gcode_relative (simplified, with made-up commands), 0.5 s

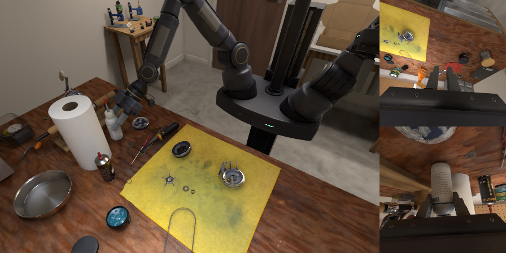R 610 -404 78, 78 -21 -59, 26 96 0, 42. L 343 249 321, 51 5 -86, -19 98 -5, 16. Base. Camera 913 147 594, -60 -41 -69, -56 83 0

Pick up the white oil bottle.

T1 G91 G1 X-10.4 Y7.1 Z75.3 A0.0 B0.3 C1.1 S36.4
T2 G91 G1 X21.8 Y-21.6 Z-4.1 A-18.4 B-0.5 C8.9 S19.3
